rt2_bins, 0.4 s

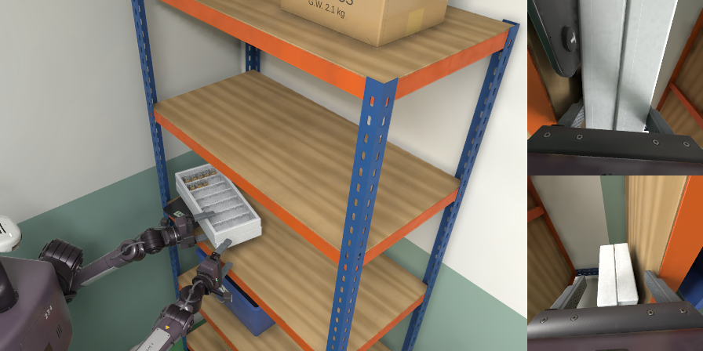R 518 421 1011, 34 94 0, 0 0 -100, 94. L 435 551 1009, 84 54 0, 0 0 100, 82. Camera 781 -662 2170, -11 79 -60, 99 14 1

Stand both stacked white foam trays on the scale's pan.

0 128 128 128 128 128 128 36 114 147 128 128 129 129 30
